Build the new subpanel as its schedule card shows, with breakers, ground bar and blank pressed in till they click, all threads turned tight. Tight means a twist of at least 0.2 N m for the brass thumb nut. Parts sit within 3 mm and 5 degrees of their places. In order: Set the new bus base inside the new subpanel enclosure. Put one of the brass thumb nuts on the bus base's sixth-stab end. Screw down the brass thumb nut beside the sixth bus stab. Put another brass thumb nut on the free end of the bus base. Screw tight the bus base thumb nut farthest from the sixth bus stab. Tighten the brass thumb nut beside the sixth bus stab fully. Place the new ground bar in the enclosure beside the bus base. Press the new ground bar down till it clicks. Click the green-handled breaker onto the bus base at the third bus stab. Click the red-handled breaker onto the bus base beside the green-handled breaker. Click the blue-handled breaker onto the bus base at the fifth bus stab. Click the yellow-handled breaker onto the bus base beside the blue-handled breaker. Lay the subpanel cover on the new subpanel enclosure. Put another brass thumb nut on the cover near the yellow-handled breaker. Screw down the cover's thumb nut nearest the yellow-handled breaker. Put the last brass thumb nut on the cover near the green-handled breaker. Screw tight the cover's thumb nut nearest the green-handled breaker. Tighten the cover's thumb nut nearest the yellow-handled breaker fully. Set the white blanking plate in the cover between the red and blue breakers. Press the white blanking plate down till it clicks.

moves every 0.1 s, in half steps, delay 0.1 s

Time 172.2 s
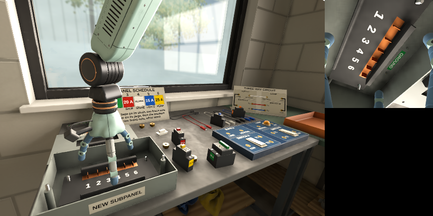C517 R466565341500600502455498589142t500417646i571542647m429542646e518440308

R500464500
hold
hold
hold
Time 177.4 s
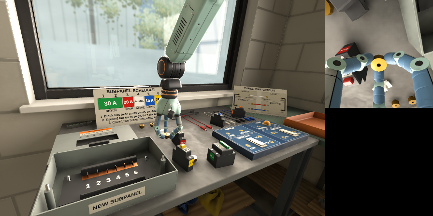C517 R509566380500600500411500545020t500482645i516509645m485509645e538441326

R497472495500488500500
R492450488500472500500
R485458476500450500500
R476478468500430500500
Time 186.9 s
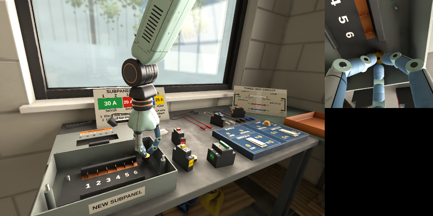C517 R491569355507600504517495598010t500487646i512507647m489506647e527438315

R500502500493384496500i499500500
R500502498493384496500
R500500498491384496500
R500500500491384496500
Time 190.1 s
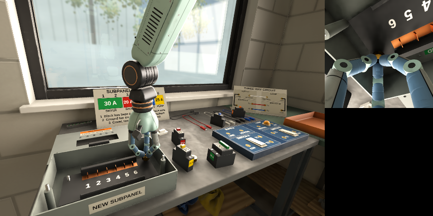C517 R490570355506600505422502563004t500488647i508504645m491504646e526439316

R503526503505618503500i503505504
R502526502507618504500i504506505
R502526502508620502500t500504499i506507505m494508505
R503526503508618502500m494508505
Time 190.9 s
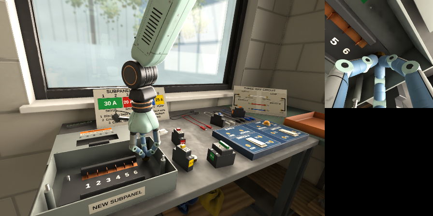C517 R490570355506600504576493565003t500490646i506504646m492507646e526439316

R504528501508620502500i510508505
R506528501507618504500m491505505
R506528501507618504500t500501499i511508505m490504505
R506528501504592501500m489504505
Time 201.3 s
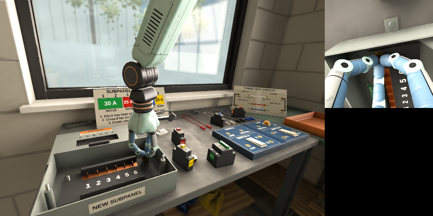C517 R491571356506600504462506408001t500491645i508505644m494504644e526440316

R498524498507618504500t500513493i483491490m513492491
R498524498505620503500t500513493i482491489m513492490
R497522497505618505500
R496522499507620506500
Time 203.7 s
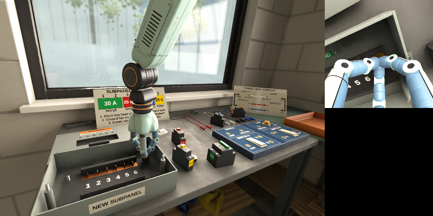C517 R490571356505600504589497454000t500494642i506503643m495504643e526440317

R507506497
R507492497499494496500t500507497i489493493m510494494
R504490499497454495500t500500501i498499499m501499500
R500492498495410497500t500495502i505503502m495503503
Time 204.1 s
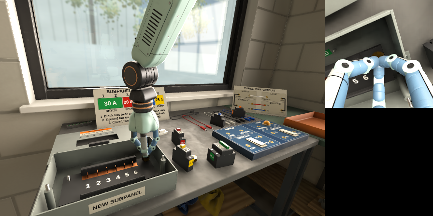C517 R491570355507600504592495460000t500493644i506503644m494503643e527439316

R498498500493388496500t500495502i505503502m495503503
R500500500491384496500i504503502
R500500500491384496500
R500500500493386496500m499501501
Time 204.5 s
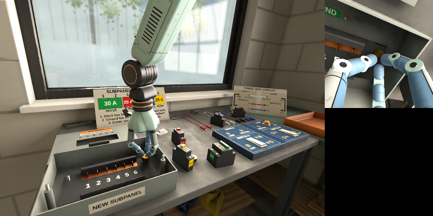C517 R491570355507600504591492540008t500488646i511506646m490506646e527439316

R500500500493384496500
R500500500491382496500
R500500500491382496500
R500502500491382496500
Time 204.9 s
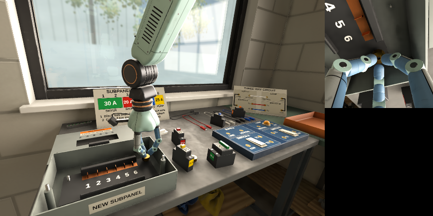C517 R491569355507600504527495596009t500487646i511507646m489506647e527439316

R500502500493384496500m499501500
R502502500493384496500
R500500500491386496500
R500500500491384496500
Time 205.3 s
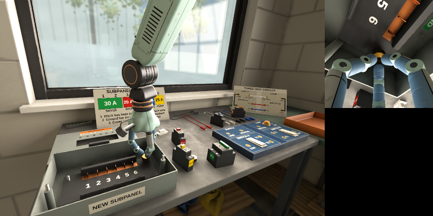C517 R491570355507600504444501583010t500487646i511507646m489506646e527439316

R500500500493382496500
R500500500493382496500m501500500
R500500500491384496500t500505498i494496497m506496497
R500502500491386496500t500501500i499500500m501500500
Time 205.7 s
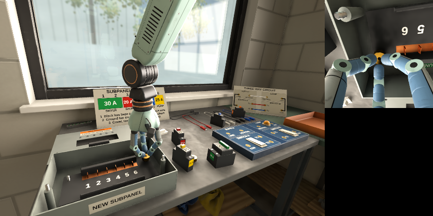C517 R491569355507600504401506509009t500488646i511507646m489506646e527439316

R500502500493382496500t500506497i492496496m507496496
R500500500493382496500t500498501i502501501m498501501
R500500500493384496500t500504498i495497497m505497497
R500500500493384496500t500509496i489493493m512493493
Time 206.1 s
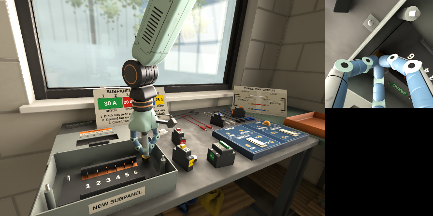C517 R491569355507600503430507429002t500490645i508505645m492504645e527439316

R500500500493384496500t500512494i486492491m515491491
R500500500493384496500t500507496i490495494m510494494
R500504500493384494500t500496502i503502503m496502503
R500510500493392496500i504502503
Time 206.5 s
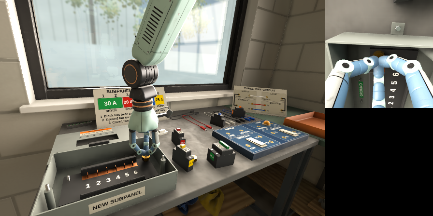C517 R491570355507600504509503400000t500492645i506503644m494503644e527439316

R500520500495432497500m496502502
R500526500498484500500
R500528498502544500500
R500528498506592501500i501501501m497502502
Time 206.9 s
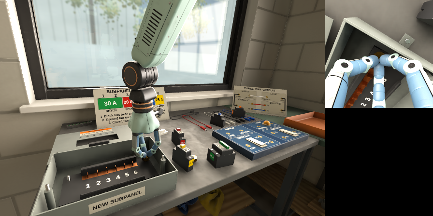C517 R491571356506600504542501409003t500491645i509505646m492505645e526440316

R502526498507614504500t500497502
R502526498507620504500t500501500i497499499m501499500
R500526498505620503500t500505498i491496496m507496497
R500526500505618503500t500510495i485493492m512493493
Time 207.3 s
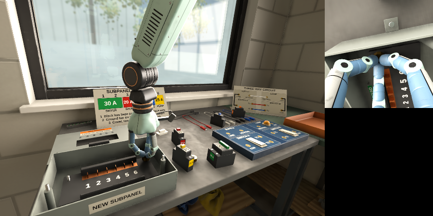C517 R491571355506600505463507407003t500490645i509504645m493504645e526440316

R500526498507620504500t500512494i484493491m513492491
R500524498507620504500
R498524500507620504500t500512494i484493491m513492491
R498524500505618505500i484492490m514492490
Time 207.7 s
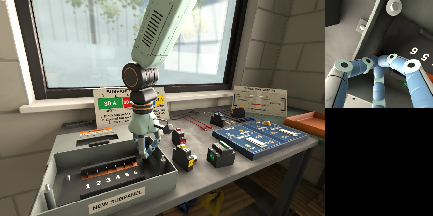C517 R491571355507600505405508470000t500492644i507502643m496503643e526440316

R498524500507618506500t500513493
R498524502507618506500i484492490
R496522501509620506500
R495522503509620504500m515491489
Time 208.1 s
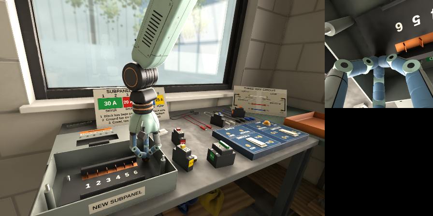C517 R491571355507600503416504554000t500493643i506502643m496503643e526440317

R497522503509620504500
R497524503509620504500
R497524505509620504500i483492489
R499524506509618504500
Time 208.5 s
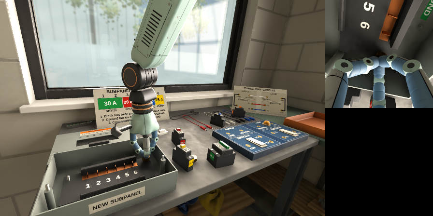C517 R491571354507600503488498599000t500493643i506502643m496503643e526440316

R499524506511618505500
R501524506510620502500
R503524507510622502500
R502524509510620502500
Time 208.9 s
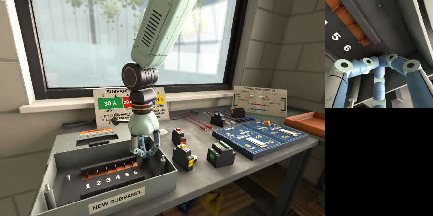C517 R491571354506600503568493573000t500493643i506502643m496503643e526440316

R502522509510618502500
R500522508510618502500
R500522508510620502500
R500522508508612502500t500510495
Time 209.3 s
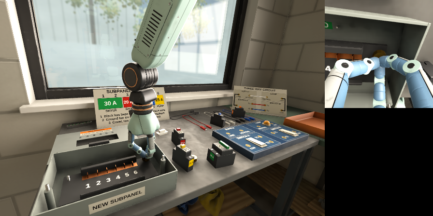C517 R491571354506600504600494494000t500495642i506503643m495504643e526440316

R500522508504570501500
R501522506502526500500
R501522506
hold
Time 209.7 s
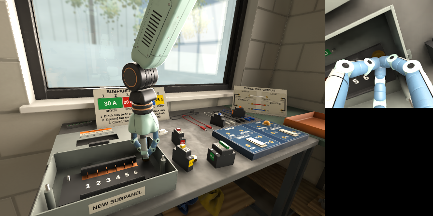C517 R491571355507600503589496455000t500495642i506503643m496505643e526440317

R501520506i484491489m514489490
R501506506t500505498i489494493m510492494
R501494506500496500500t500498502i498499500m501497500
R501490504498454498500t500493504i504502503m494501503
R502492500495410497500t500494502i505503502m494502502
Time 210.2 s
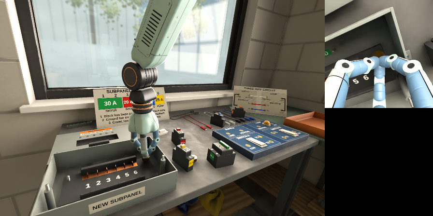C517 R491571355507600503590495456000t500493644i507503644m494504644e526440316

R500496498493390496500m495502502
R500498500491386496500i502502501
R498500500491382496500
R500502500493384496500
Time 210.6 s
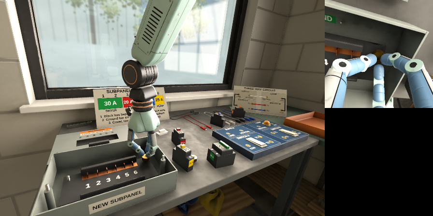C517 R491569355507600504595492530009t500487646i511506646m489506646e527439316

R500502500493386496500
R500500500491384496500
R500500500491382496500
R500500500491386496500
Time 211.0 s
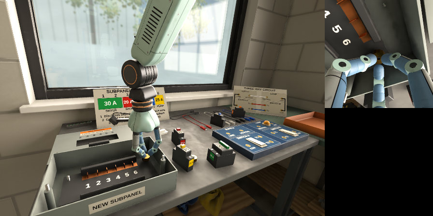C517 R491570355507600504538494592010t500487646i511507647m489506647e527439316

R502502500491384496500
R502502500493384496500m499502501
R500502500493384496500
R498500500491384496500i499499499m501500500
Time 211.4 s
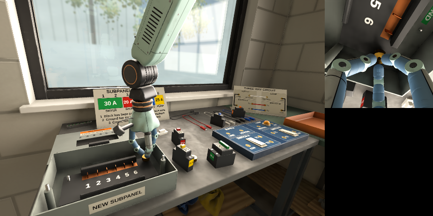C517 R491570355507600504454500589010t500487646i511507647m489506647e527439316

R500500500491386496500t500505498i493496496m507496496
R500500500491384496500t500502500i498499500m502499500
R500500500493384496500t500505498i493496497m507496496
R500500500493384496500t500510495i487493492m513492492
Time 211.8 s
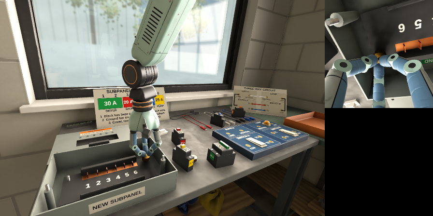C517 R491570355507600503403506522003t500490645i508505645m492504645e527439316

R500500500493382496500t500499501i502501501m498501501
R500500500493384496500
R500500500491384496500
R500502500491386494500
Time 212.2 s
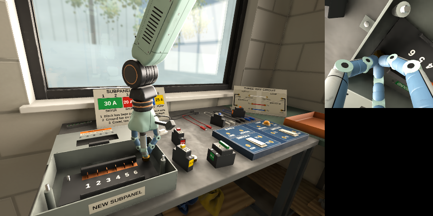C517 R491570355506600504421508439003t500490646i508504646m492504646e527439316

R500506500493386496500
R500510500493392496500
R500518500497432497500
R500526498498482500500
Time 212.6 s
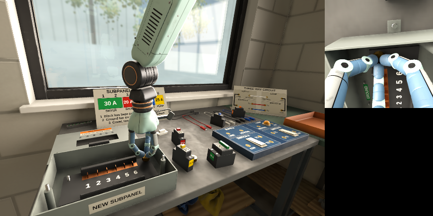C517 R491571355507600504493504400005t500489646i509505646m491505646e526439316

R502528498502544502500
R502526498506590501500t500499501m498502502
R502526498506612501500t500502500i496499499m501499500
R502526498505616503500t500506497i490497495m507495496
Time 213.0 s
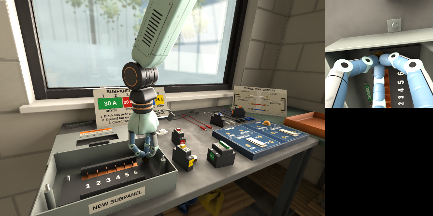C517 R491571355506600504472506404002t500491645i510503645m493505644e526440316

R502524500507616504500t500510495i484494492m511492492
R502524500507618504500
R500522500507616504500t500510495i482494491m512490491
R500522500505608503500t500511494i481495490m512490490
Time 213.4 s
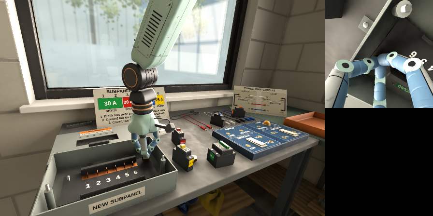C517 R491571355507600504409508458000t500494643i509500643m497505643e526440316

R500522500503568503500
R498522498
hold
hold
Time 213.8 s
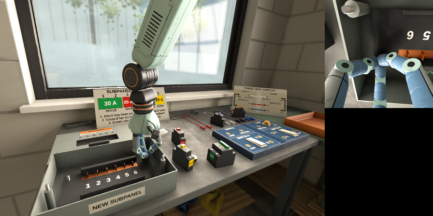C517 R491571356507600504401507508000t500494643i508500643m497505643e526440317

R497486495t500509495i484495491m511491492
R497452495t500500499i494500497m501496498
R500426500t500485502i510509502m485505503
R502426500500502500500t500481503i514512503m481508504
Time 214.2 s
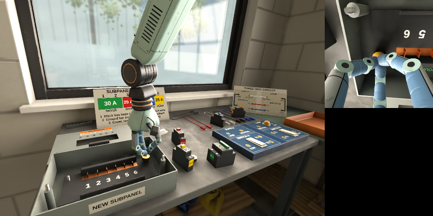C517 R491567355507600504401507508000t500493644i508500643m497505643e528437314

R502454500i513511503
R500484500
hold
Rm498501500
